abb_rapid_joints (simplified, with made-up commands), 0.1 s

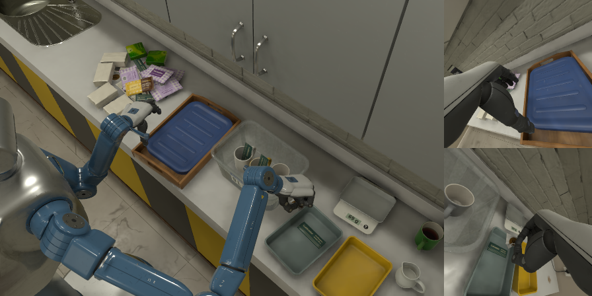R joints 43 63 -34 104 36 -85 32, 755 -581 190, -4 -31 -95, 97 -23 4, 0, tips 24 55 155, 27 71 156, 9 64 89, -15 61 80, -31 60 72. L joints 18 -5 -31 134 137 115 -149, 599 113 189, 22 12 -97, -84 -49 -25, 130, tips 21 9 177, 30 -142 178, 6 -143 178, -18 -143 173, -39 -142 148. Torso joints 449. Camera 114 -1012 1612, 35 47 -81, 74 -67 -7
T_ROB_R: MoveAbsJ [43.2,63.0,-33.9,103.6,36.1,-84.8,32.2], v10, fine, tool0;
T_ROB_R: g_MoveTo 0.0;
T_ROB_R: Set_thumb [23.5,55.4,155.3];
T_ROB_R: Set_index [27.0,71.2,156.0];
T_ROB_R: Set_middle [9.1,64.2,88.7];
T_ROB_R: Set_ring [-14.7,60.8,79.7];
T_ROB_R: Set_little [-31.3,59.5,72.2];
T_ROB_L: MoveAbsJ [18.2,-4.7,-31.3,134.1,136.9,115.2,-149.2], v10, fine, tool0;
T_ROB_L: g_MoveTo 130.2;
T_ROB_L: Set_thumb [21.3,9.2,176.6];
T_ROB_L: Set_index [29.9,-142.1,177.9];
T_ROB_L: Set_middle [5.7,-142.5,177.6];
T_ROB_L: Set_ring [-17.9,-143.0,173.0];
T_ROB_L: Set_little [-39.4,-142.4,148.4];
Set_torso [448.8];

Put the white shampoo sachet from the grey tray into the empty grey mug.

T_ROB_R: MoveAbsJ [47.6,59.5,-36.1,103.9,34.4,-85.9,26.2], v300, fine, tool0;
T_ROB_R: Set_thumb [25.2,62.9,151.2];
T_ROB_R: Set_index [28.1,65.5,152.7];
T_ROB_R: Set_middle [9.1,63.6,89.0];
T_ROB_R: Set_ring [-15.0,61.3,79.5];
T_ROB_R: Set_little [-30.5,59.2,72.5];
T_ROB_L: MoveAbsJ [18.2,-4.7,-31.3,134.1,137.0,115.3,-149.2], v10, fine, tool0;
T_ROB_L: g_MoveTo 130.5;
T_ROB_L: Set_thumb [21.4,9.3,176.6];
T_ROB_L: Set_index [29.8,-141.6,178.0];
T_ROB_L: Set_middle [5.8,-143.2,177.6];
T_ROB_L: Set_ring [-17.9,-142.9,173.0];
T_ROB_L: Set_little [-39.6,-143.4,148.1];
